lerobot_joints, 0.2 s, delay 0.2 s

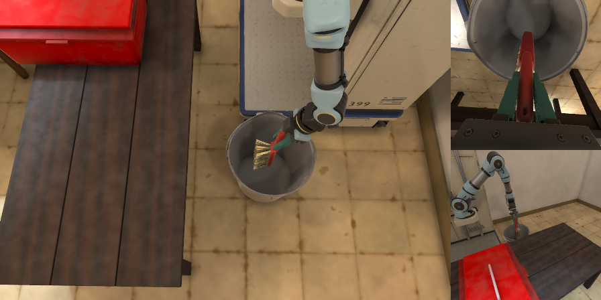R joints 16 43 23 126 107 -39 -20, 572 -195 366, 0 -37 -93, 100 0 0, 22. Torso joints 231. Camera 948 -336 1325, -34 -1 -94, -1 100 -1
{"j1.pos": 15.8, "j2.pos": 43.1, "j3.pos": 22.6, "j4.pos": 126.1, "j5.pos": 107.4, "j6.pos": -39.0, "j7.pos": -20.3, "grip.pos": 27, "t1.pos": 230.6}

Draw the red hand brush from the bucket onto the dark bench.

{"j1.pos": 24.4, "j2.pos": 30.2, "j3.pos": 27.6, "j4.pos": 129.9, "j5.pos": 116.5, "j6.pos": -34.4, "j7.pos": -23.4, "grip.pos": 0, "t1.pos": 230.6}
